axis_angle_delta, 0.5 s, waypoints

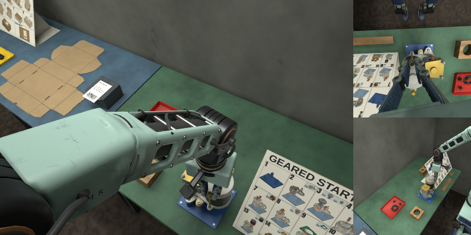R 380 -31 1071, -1 0 -100, -23 97 1, 15. Base. Camera 163 -159 1719, 45 42 -79, 58 -81 -10

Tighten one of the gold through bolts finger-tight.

position: 0.0 0.0 0.0; rotation: 0.00 0.00 1.00 21.8; gripper: 1.6
base: 0.0 0.0 0.0
